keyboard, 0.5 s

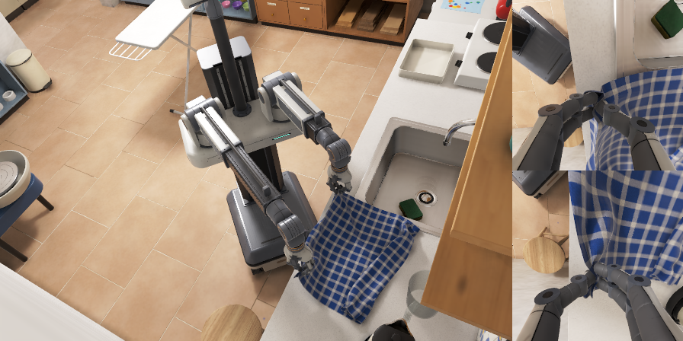R -68 1331 578, 6 99 -13, 95 -10 -31, 0, tips 0 -11 146, 12 3 146, -12 4 147. L 99 1330 892, 1 100 0, 81 -1 -58, 0, tips 0 5 145, 12 -8 146, -12 -9 146. Camera 2336, -14 78 61, 98 17 0

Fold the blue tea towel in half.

R> a12 r42 s21 k3 e5 l3 L> a2 r41 s14 q3
